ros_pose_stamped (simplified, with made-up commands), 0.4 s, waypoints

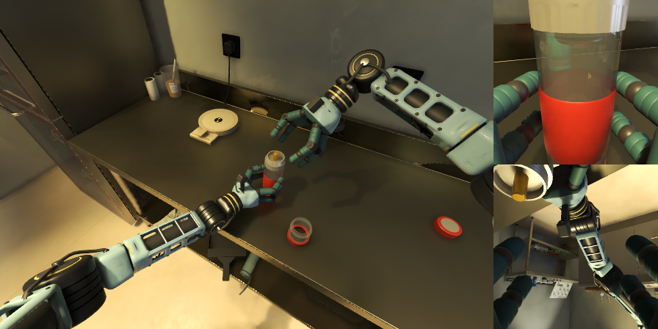R 516 -143 239, -19 69 -70, -96 -29 -2, 77, tips 18 -47 131, 19 47 131, -19 46 131, -19 -46 131. L 566 -123 72, 56 -83 0, -83 -56 0, 50, tips 19 34 131, 19 -32 131, -19 -32 131, -19 34 131. Base. Camera 134 -8 588, 69 -6 -72, -9 -100 0
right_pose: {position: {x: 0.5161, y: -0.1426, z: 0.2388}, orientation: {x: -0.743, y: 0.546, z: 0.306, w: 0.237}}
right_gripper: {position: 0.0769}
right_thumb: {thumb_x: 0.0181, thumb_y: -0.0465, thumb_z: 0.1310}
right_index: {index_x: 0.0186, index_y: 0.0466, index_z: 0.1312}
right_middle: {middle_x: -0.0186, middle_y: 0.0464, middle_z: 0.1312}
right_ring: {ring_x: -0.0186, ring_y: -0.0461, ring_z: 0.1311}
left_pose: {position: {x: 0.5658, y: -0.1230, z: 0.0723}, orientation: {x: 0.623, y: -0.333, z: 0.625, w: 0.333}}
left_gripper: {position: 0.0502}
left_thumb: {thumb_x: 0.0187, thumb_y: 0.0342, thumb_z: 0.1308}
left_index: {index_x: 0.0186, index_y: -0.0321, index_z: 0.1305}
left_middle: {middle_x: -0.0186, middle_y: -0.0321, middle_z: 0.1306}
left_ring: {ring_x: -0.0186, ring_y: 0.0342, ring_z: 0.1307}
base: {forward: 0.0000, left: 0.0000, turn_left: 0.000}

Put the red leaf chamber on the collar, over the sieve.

right_pose: {position: {x: 0.4337, y: -0.1652, z: 0.1688}, orientation: {x: -0.960, y: 0.239, z: 0.142, w: 0.039}}
right_gripper: {position: 0.0776}
right_thumb: {thumb_x: 0.0181, thumb_y: -0.0467, thumb_z: 0.1310}
right_index: {index_x: 0.0186, index_y: 0.0474, index_z: 0.1311}
right_middle: {middle_x: -0.0186, middle_y: 0.0467, middle_z: 0.1306}
right_ring: {ring_x: -0.0186, ring_y: -0.0465, ring_z: 0.1310}
left_pose: {position: {x: 0.5657, y: -0.1231, z: 0.0706}, orientation: {x: 0.625, y: -0.330, z: 0.627, w: 0.328}}
left_gripper: {position: 0.0357}
left_thumb: {thumb_x: 0.0186, thumb_y: 0.0056, thumb_z: 0.1234}
left_index: {index_x: 0.0206, index_y: 0.0109, index_z: 0.1105}
left_middle: {middle_x: -0.0166, middle_y: 0.0119, middle_z: 0.1096}
left_ring: {ring_x: -0.0166, ring_y: -0.0108, ring_z: 0.1097}
base: {forward: -0.0001, left: 0.0000, turn_left: 0.000}
